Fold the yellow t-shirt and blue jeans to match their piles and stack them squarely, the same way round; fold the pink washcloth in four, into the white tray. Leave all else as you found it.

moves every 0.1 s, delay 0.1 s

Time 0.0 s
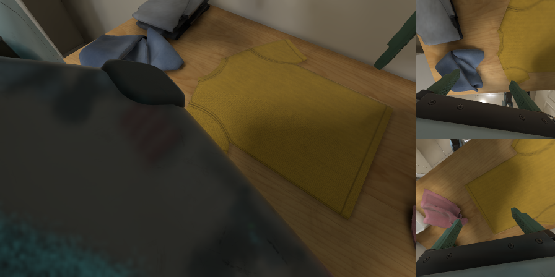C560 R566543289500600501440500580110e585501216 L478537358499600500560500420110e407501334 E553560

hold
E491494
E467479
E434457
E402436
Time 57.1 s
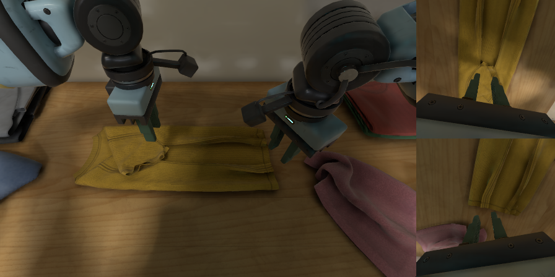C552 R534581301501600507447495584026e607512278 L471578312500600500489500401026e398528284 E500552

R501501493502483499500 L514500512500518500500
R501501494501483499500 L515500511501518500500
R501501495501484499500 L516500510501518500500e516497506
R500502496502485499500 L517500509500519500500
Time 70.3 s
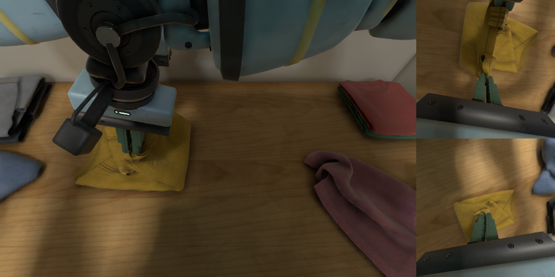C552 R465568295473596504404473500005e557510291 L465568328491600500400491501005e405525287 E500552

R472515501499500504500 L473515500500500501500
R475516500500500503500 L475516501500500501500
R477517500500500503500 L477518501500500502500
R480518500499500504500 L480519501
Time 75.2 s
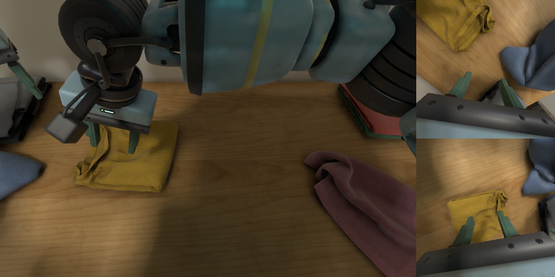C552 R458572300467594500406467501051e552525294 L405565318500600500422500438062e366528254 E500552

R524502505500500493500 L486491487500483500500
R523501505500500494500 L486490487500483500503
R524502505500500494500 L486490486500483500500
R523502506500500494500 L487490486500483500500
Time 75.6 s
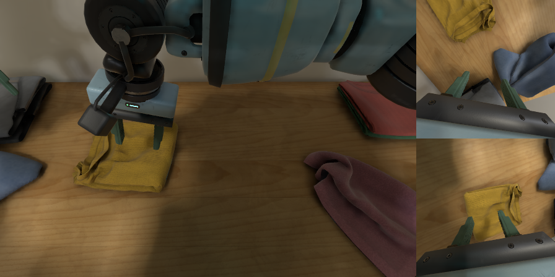C552 R468573302476597500403476501054e557523294 L398561313500600500441500420070e362528248 E500552

R522503505500500494500 L488491485499484500500
R522504505500500494503 L488492485499485500505
R522505506500500494500 L489492485500485500500
R520505505500500494500 L490492485500485500500
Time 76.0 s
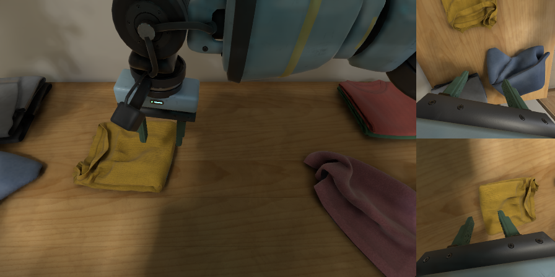C552 R478574305485599500401485501057e562522294 L393556306500600500462500407075e360528242 E500552

R519504505500500494500 L491493485500486500500
R518505505500500495500 L492494486500487500503
R516505504500500496500 L493494487499488500500
R515505504500500496503 L494494488499489500500
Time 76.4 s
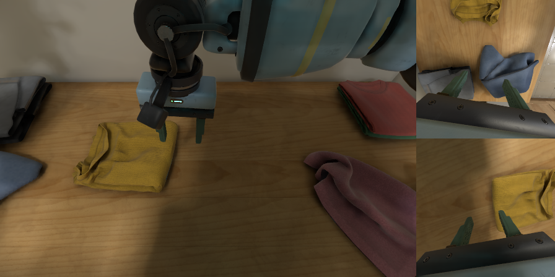C552 R487576307493600500400493501057e566522294 L389553300500600501483501401078e357529236 E500552

R514504504500500496500 L495495489500490499500
R512504504500500496500 L496497490500492499500
R508503502 L497498493500495500500
hold
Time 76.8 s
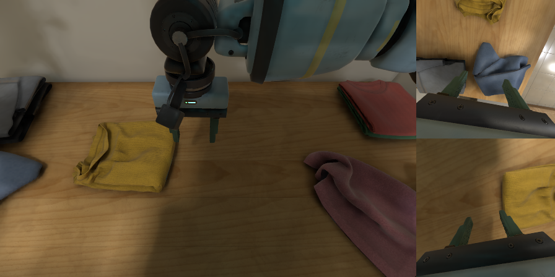C552 R493578309499600500400499501060e569522294 L387551295500600500499500400078e356530232 E500552

hold
hold
B500501500
B500506500
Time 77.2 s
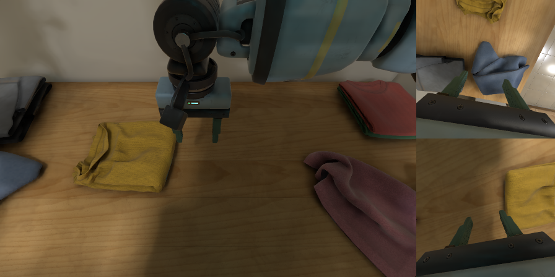C552 R494578309500600500400500501060e569522294 L386551294500600500500500400078e356530231 E500552

B500514500
B500522500
B500527500
B500530501
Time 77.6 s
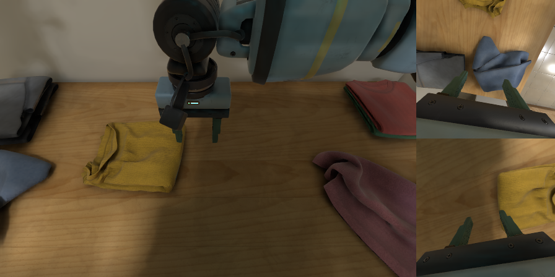C552 R494578309499600500400499501060e571522294 L386551294500600500500500400078e357530231 E500552

B500529501
B500524500
B500518500
R502500501 B500510500
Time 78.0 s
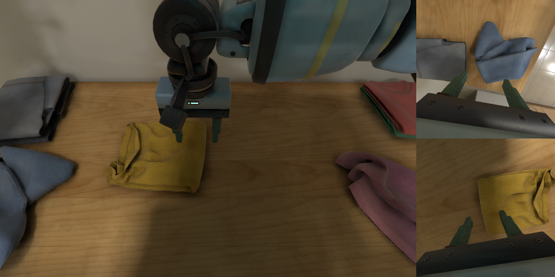C552 R494578309500600500400500501060e571522294 L386551294500600500500500400078e358530232 E500552

hold
hold
hold
hold
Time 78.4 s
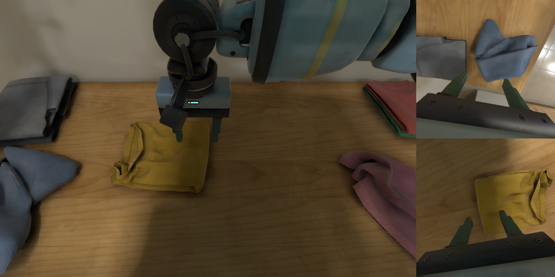C552 R494578309500600500400500501060e569522294 L386551294500600500500500400078e356530231 E500552

hold
hold
hold
R500500500500508500500
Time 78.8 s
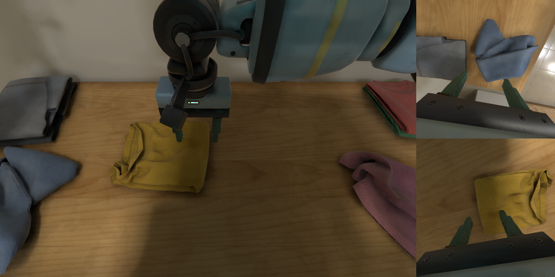C552 R494578309500600500400500501060e569522294 L386551294500600500500500400078e356530232 E500552

R500501501500515500497
R501501501500518500500
R501501500500518500500
R501501500500518500500
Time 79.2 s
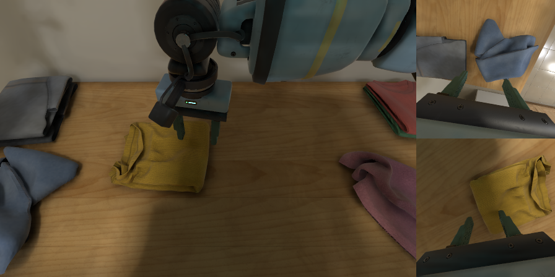C552 R494579309500600500403499522057e569522294 L386551294500600500500500400078e356530232 E500552

R500501501500518500500
R500501501500518500500
R501501500500518500500
R501501500500518500497
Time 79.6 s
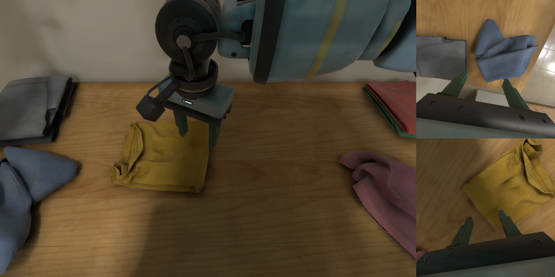C552 R494579309500600500412499548057e569521294 L386551294500600500500500400078e356530232 E500552

R500501501500518500500
R500502501500518500500
R500502500500518500500e499495499
R501501500500518500500
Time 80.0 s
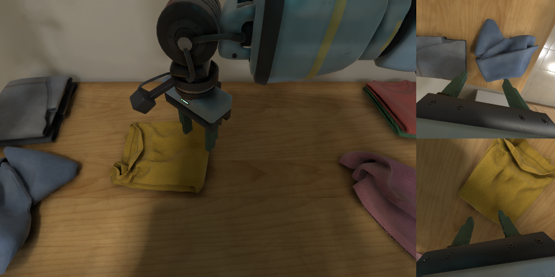C552 R494580310500600500429500570054e569521294 L386551294500600500500500400078e356530232 E500552

R501501500500518500500
R501502501500518500497
R500502501500518500500
R500501501500518500500
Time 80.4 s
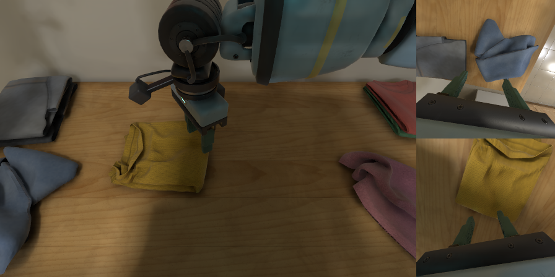C552 R495580310500600500451500587051e569520293 L386551294500600500500500400078e356530231 E500552

R501501501500517500500
R501502500500517500500
R501502500500518500500
R500502501500518500497
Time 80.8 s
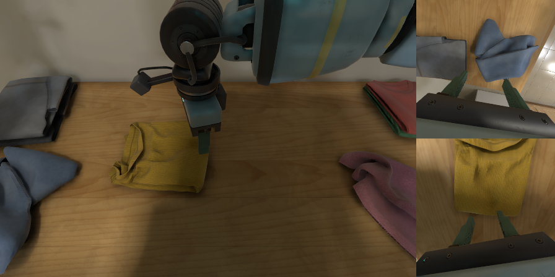C552 R495581310499600500476500597051e570519293 L386551294500600500500500400078e356530232 E500552

R500501501500518500500
R500501500500518500500
R501502500500518500500
R501502500500518500500e500496499
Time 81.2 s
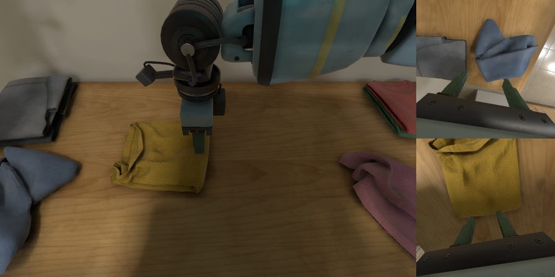C552 R495582310499600500504500600048e570519293 L386551294500600500500500400078e356530232 E500552

R501502501500518500500
R500502501500517500500
R500502500500517500496
R500502500500518500500
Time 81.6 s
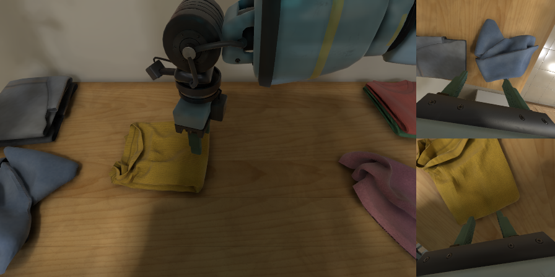C552 R495583311499600500531500595047e570518293 L386551294500600500500500400078e356530232 E500552

R501502501500518500500
R501503501500518500500
R501503501500518500500
R500502500500518500500
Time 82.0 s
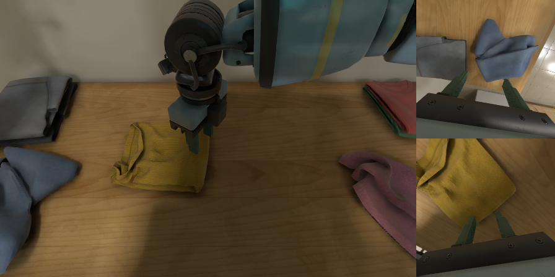C552 R496584311499600500556500583044e570517293 L386551294500600500500500400078e356530232 E500552

R500502500500518500497e497495499
R500502500500518500500
R501503501500518500497
R501503501500517500500
